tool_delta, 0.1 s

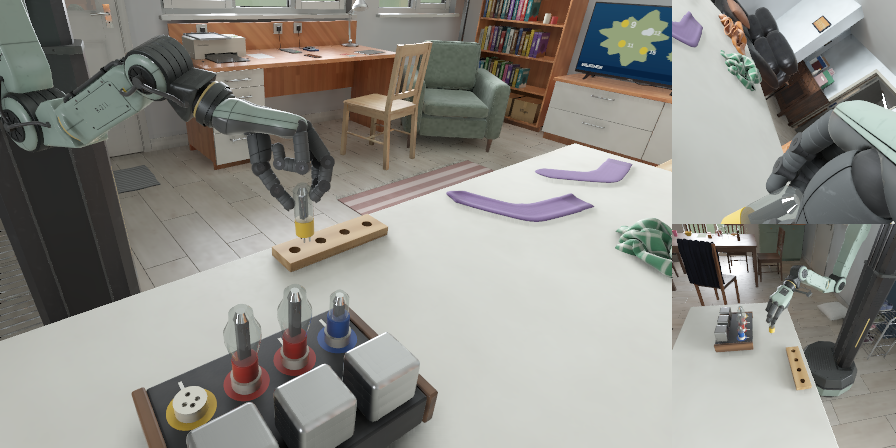R -41 281 577, 36 89 -28, 93 -34 11, 23, tips 19 34 149, 31 74 150, 8 77 149, -13 51 67. Camera 479, 2 50 87, 100 -4 0

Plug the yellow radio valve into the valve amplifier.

R451483493504497507485t502528491i498488496m499488495r500500500
